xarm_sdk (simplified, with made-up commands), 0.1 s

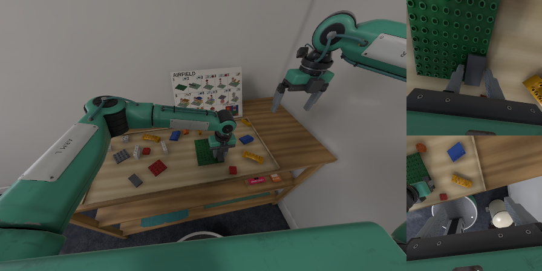R 496 -343 299, 0 0 -100, 0 -100 0, 110. L 510 -123 30, 0 0 -100, 7 -100 0, 39. Base. Camera 135 -9 570, 68 -6 -73, -9 -100 0
right.set_servo_cartesian([495.5, -342.8, 298.8, -179.9, 0.1, 0.0])
right.set_gripper_position(850)
left.set_servo_cartesian([510.4, -123.4, 30.1, 179.9, 0.0, 4.2])
left.set_gripper_position(299)
base.move(0.0, 0.0, 0.0)

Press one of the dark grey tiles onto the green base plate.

right.set_servo_cartesian([495.4, -342.7, 298.9, -180.0, 0.1, 0.0])
left.set_servo_cartesian([510.5, -123.1, 38.1, 179.9, -0.1, 4.2])
left.set_gripper_position(353)
base.move(-0.1, 0.1, 0.0)
